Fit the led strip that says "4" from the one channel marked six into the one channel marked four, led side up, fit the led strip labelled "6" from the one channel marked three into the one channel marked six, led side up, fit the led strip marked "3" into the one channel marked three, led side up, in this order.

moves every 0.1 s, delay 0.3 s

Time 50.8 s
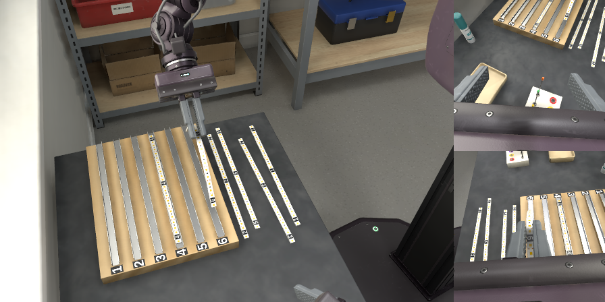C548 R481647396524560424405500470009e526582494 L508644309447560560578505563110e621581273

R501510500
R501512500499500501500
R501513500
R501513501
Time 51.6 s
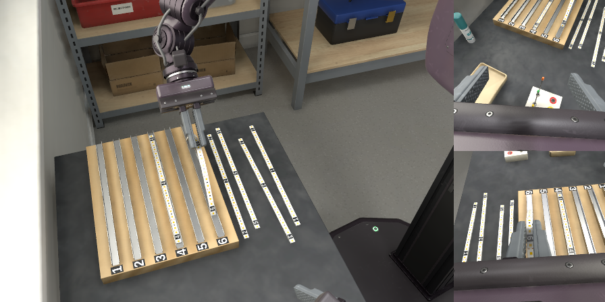C548 R481654396524559423405499470009e525584492 L508644309447560560578505563110e621581273

R502523500
R501524500
R501522500
R501520501
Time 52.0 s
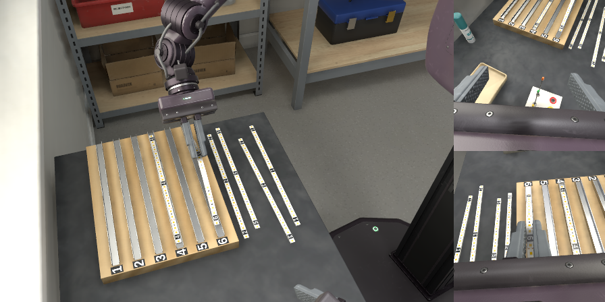C548 R481662396524559423405499470009e524587490 L508644309447560560578505563110e621581273

R501515501
R501508500
R502503500
hold
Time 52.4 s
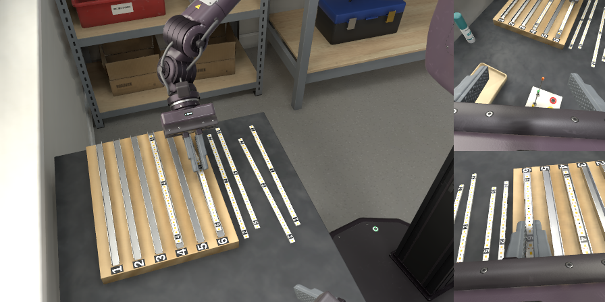C548 R481673396524559423405500470009e522591487 L508644309447560560578505563110e621581273

hold
hold
R501499500500500500510
R501499500500500500506
